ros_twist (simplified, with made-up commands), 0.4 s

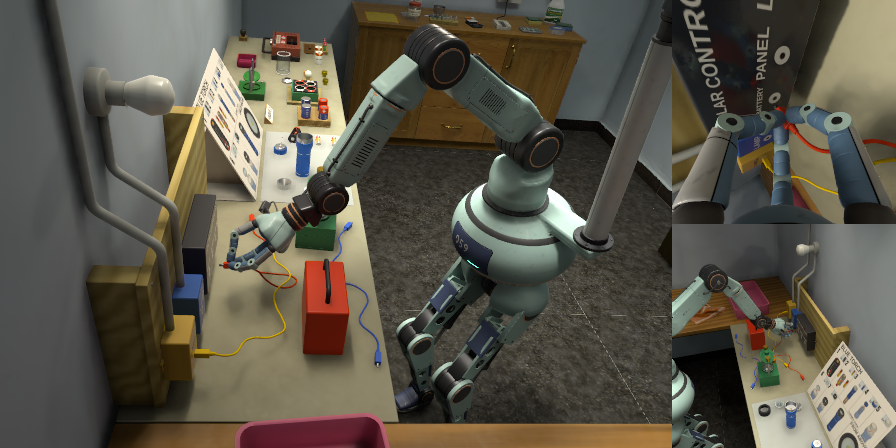R 682 -75 106, 80 -9 -59, -45 54 -71, 5, tips 0 -7 142, 11 4 143, -12 3 144. Base. Camera 971 785 874, -43 -69 -59, -88 46 10

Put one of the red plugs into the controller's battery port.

twist: {linear: {x: 0.028, y: -0.001, z: -0.016}, angular: {x: 0.04, y: -0.03, z: -0.02}}
gripper: {position: 0.008}
thumb: {thumb_x: 0.000, thumb_y: 0.000, thumb_z: 0.000}
index: {index_x: 0.002, index_y: 0.002, index_z: 0.002}
middle: {middle_x: 0.002, middle_y: 0.002, middle_z: 0.000}
cmd_vel: {linear: {x: 0.000, y: 0.000}, angular: {z: 0.000}}
